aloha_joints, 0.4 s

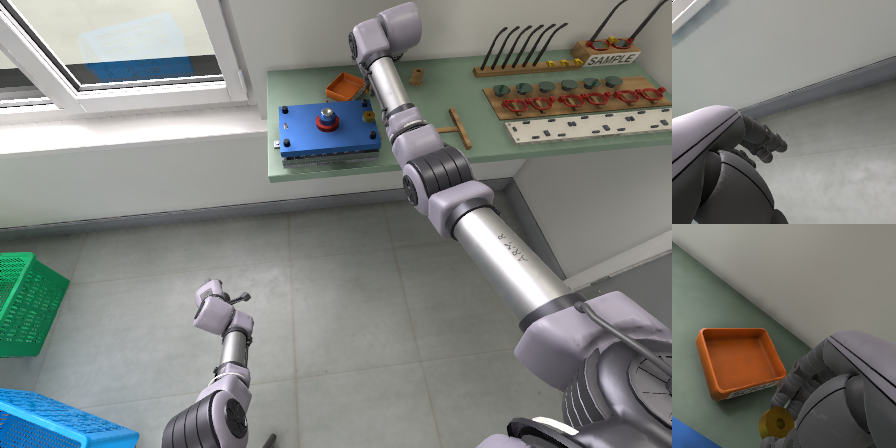R joints 65 23 42 1 -73 14, 703 -552 888, 0 0 -100, 85 -53 0, 22, tips 15 27 124, 22 65 125, 5 64 126, -12 41 57, -27 38 53. L joints 40 -14 4 -62 -16 62, 617 79 479, 0 0 -100, -100 0 0, 96, tips 15 12 123, 26 -105 124, 5 -106 125, -16 -106 122, -40 -102 103. Torso joints 288. Base. Camera 212 -41 1384, 39 -31 -87, -62 -78 0
[0.703, -0.244, 0.075, -1.078, -0.277, 1.076, 1.00, 0.015, 0.012, 0.123, 0.026, -0.105, 0.124, 0.005, -0.106, 0.125, -0.016, -0.106, 0.122, -0.040, -0.102, 0.103, 1.133, 0.395, 0.738, 0.018, -1.268, 0.246, 0.23, 0.015, 0.027, 0.124, 0.022, 0.065, 0.125, 0.005, 0.064, 0.126, -0.012, 0.041, 0.057, -0.027, 0.038, 0.053, 0.288, 0.000, 0.000, 0.000]

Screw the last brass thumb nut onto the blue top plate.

[0.703, -0.244, 0.075, -1.078, -0.277, 1.076, 1.00, 0.015, 0.012, 0.123, 0.026, -0.105, 0.124, 0.005, -0.106, 0.125, -0.016, -0.106, 0.122, -0.040, -0.102, 0.103, 1.121, 0.268, 0.945, -0.092, -1.468, 0.328, 0.07, 0.017, 0.044, 0.119, 0.021, 0.058, 0.123, 0.005, 0.055, 0.122, -0.012, 0.042, 0.056, -0.027, 0.039, 0.051, 0.288, 0.000, 0.000, 0.000]
